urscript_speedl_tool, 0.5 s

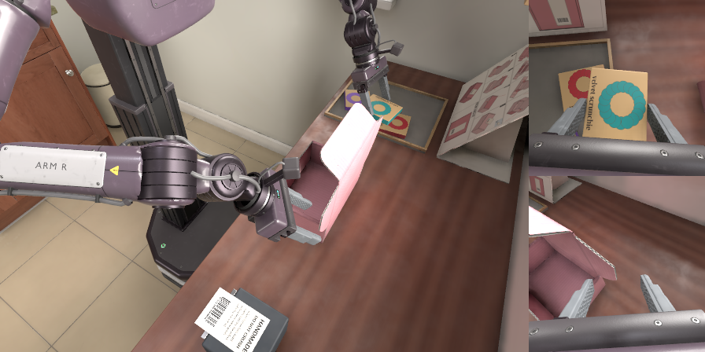R 77 498 307, 71 70 8, 12 -1 -99, 65. L 327 571 748, 38 86 -35, -69 1 -73, 84. Base. Camera 679, -1 77 64, 100 1 0

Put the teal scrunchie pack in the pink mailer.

speedl(in_tool([0.000, 0.000, 0.000, 0.00, 0.00, 0.00]), a=5) # right
rq_move(104) # right
speedl(in_tool([-0.015, 0.268, -0.033, 0.12, 0.00, -0.21]), a=5) # left
rq_move(66) # left
set_base([0.000, 0.000, 0.000])
